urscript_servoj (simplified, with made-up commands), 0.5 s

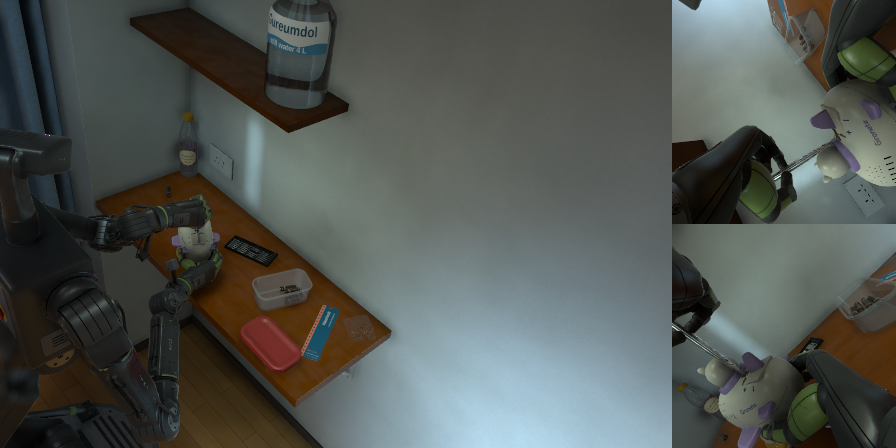R joints 10 23 -44 123 -23 -39 132, 459 17 80, 45 88 -11, 89 -46 -3, 73, tips 16 3 125, 21 92 126, 4 90 125, -12 85 121, -28 104 102. L joints 49 0 -59 125 -29 -107 -41, 472 30 236, 76 63 -15, -63 77 7, 0, tips 19 -34 107, 19 -52 107, 7 -45 62, -10 -44 55, -23 -42 50. Torso joints 353. Base. Camera -286 -1063 1271, 61 49 -62, 71 -69 14
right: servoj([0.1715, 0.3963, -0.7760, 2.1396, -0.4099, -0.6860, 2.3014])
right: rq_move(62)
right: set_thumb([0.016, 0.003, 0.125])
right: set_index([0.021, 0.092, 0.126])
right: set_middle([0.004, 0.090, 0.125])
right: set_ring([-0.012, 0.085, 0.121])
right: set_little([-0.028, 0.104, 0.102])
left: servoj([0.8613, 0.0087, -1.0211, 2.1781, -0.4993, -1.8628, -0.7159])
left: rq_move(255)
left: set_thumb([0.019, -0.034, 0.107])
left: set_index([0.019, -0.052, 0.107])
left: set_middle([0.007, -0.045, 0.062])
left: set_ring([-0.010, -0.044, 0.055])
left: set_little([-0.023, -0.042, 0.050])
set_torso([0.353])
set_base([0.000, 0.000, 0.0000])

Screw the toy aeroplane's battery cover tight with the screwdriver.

right: servoj([0.1701, 0.3968, -0.7740, 2.1374, -0.4108, -0.6829, 2.3036])
right: rq_move(101)
right: set_thumb([0.020, 0.057, 0.112])
right: set_index([0.020, 0.055, 0.121])
right: set_middle([0.005, 0.070, 0.122])
right: set_little([-0.028, 0.105, 0.101])
left: servoj([0.8509, 0.0324, -0.9836, 2.2174, -0.4160, -1.8121, -0.7389])
left: set_thumb([0.018, -0.048, 0.101])
left: set_index([0.024, -0.035, 0.091])
left: set_little([-0.022, -0.042, 0.051])
